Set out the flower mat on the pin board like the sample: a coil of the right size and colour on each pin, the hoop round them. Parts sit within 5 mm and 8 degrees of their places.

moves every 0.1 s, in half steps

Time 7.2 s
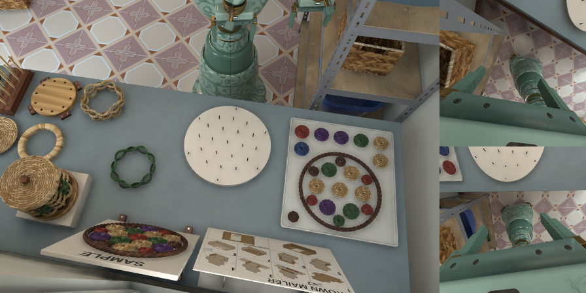C566 R512708437500600501400500496110e440643451 L577719462500600501400500496110e641677492

hold
B500496499
B501486495
B503473490
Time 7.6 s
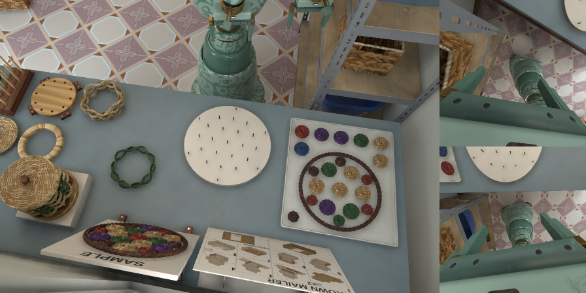C566 R508707437499600501400499497110e437643451 L574719461499600501400499497110e639677491

B504460486
R490500499 B505450483
L496498501 B506443480
B506441479
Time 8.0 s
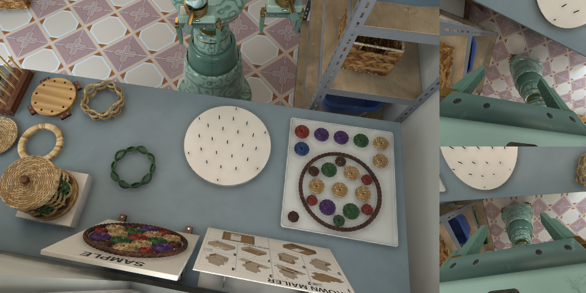C566 R480707435500600501400500502110e413643452 L547719455499600501400499502110e617677483

B505441479
B505446481
B504455484
B503466488
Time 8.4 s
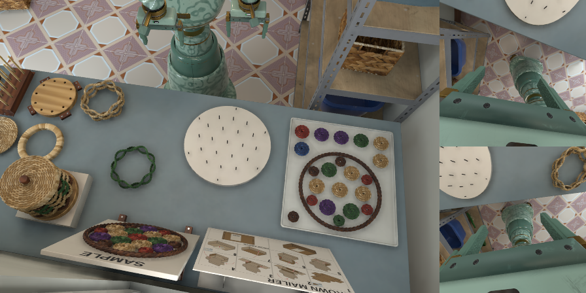C566 R452708434501600501400500508110e386643455 L520718451500600501400500508110e590677474

B502479493
B501492497
B503500496
B507503492
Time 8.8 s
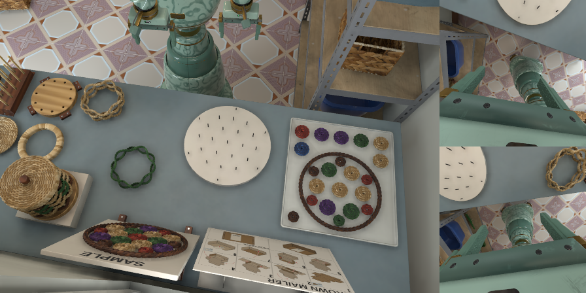C566 R448707434500600501400500509110e379643456 L517718450500600501400500509110e584677472

B511504487
B514505483
B518506479
B522506475
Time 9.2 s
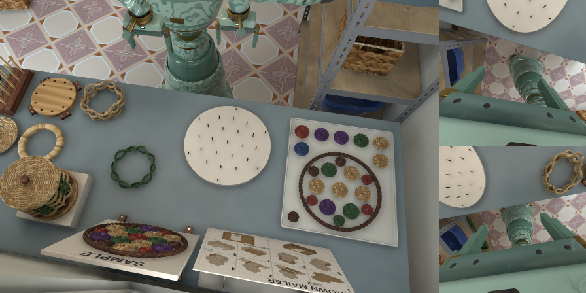C566 R444707428500600501401500514110e377643454 L513718440500600501401500514110e582677460

B524507472
L498500498 B526508470
B527508469
B528508467
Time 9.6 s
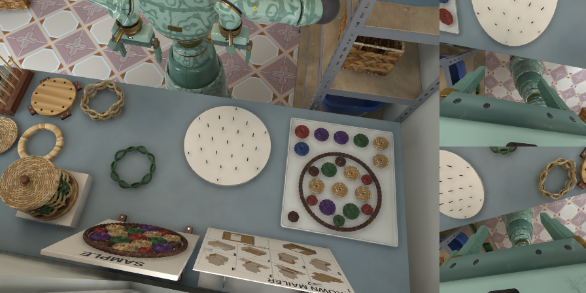C566 R437707418500600501403500523110e372643450 L507719424500600501403499523110e577677438

B527508467
B526508469
B525508471
B523507473
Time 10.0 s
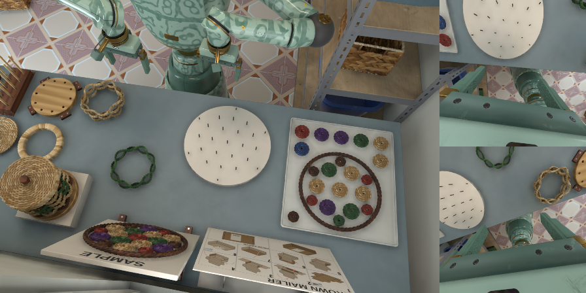C566 R428708409500600501405500532110e367643447 L499719409500600501405500532110e570677416

B520506476
B517505480
B513504485
B509503490
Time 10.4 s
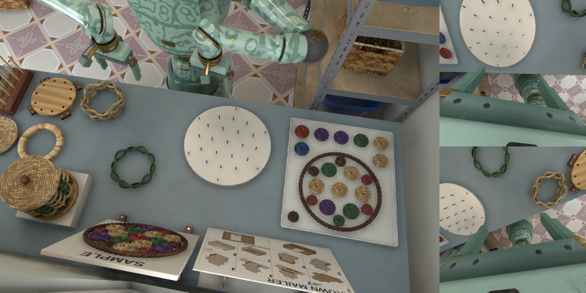C566 R422708404500600501407500537110e363643446 L493719400500600501407500537110e564677402

B505502495
hold
hold
hold
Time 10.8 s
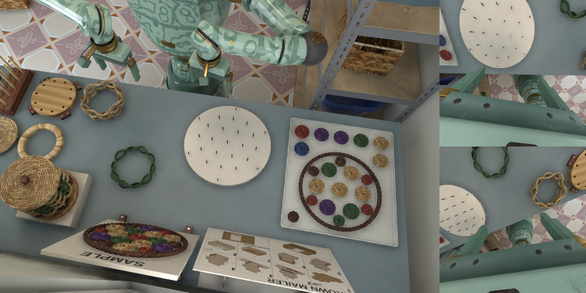C566 R422707404500600501407500538110e363643445 L492719399500600501407500538110e563677400

hold
hold
R481500505500504500500 L520500491500494500460
R458500510500506500500 L541498482500486500460
